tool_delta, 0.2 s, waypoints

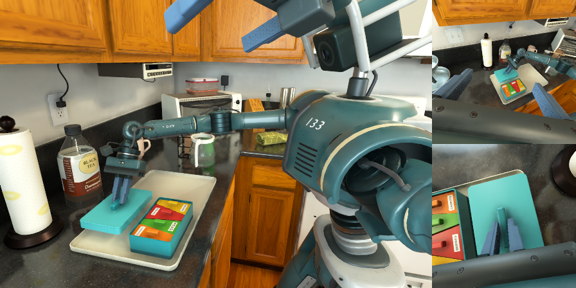R -279 401 624, -11 87 -49, -97 0 23, 15. L 3 -30 300, -67 41 61, 71 11 70, 110. Base. Camera 1398, 1 33 94, 100 -2 0

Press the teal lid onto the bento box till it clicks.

R512493479500500500493 L500500500
